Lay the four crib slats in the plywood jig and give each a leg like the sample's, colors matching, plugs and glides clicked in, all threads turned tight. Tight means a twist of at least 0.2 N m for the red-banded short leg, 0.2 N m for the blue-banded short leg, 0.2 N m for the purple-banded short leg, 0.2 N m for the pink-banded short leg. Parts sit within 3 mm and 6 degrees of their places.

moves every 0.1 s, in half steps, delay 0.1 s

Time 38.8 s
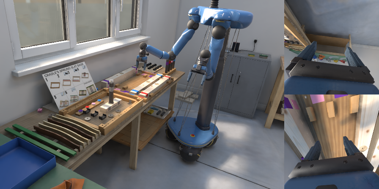C524 R507665782497600501588503453073e582631799 L604634622468581451584500446094e653643698

B526526500
R500500496 B530529500
B532531500
B534533499
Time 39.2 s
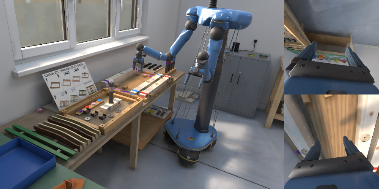C524 R498665765497600501588503453073e575631785 L595635606469581451584500446094e646643685

B535533499
B535533500
B533532500
B531530500
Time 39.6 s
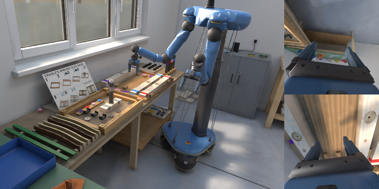C524 R489666749497600501588503453073e565631767 L586635589469581451584500446094e635643666

B527526500
B523522500
B518518500
B513513500
